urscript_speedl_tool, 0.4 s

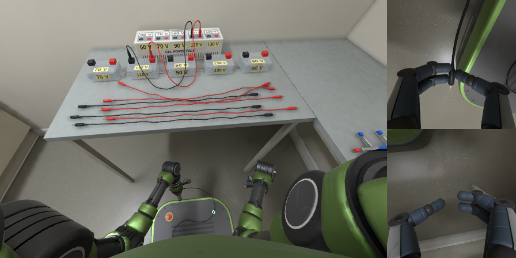R 346 919 182, -1 99 14, -9 -14 99, 21, tips 0 -19 130, 12 18 131, -12 18 131. L -94 960 174, 0 100 1, 30 1 -95, 6, tips 0 13 129, 12 -9 130, -12 -11 130. Base. Camera 1270, 0 84 55, 100 0 0

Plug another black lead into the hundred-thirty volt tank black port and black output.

speedl(in_tool([0.000, 0.000, 0.000, 0.00, 0.00, 0.00]), a=5) # right
rq_move(214) # right
set_thumb([0.000, 0.000, 0.000]) # right
set_index([0.000, 0.000, 0.000]) # right
set_middle([0.000, 0.000, 0.000]) # right
speedl(in_tool([0.028, 0.006, -0.082, 0.37, 0.02, 0.11]), a=5) # left
rq_move(255) # left
set_thumb([0.000, 0.000, 0.000]) # left
set_index([0.000, 0.000, 0.000]) # left
set_middle([0.000, 0.000, 0.000]) # left
set_base([0.000, 0.000, 0.000])
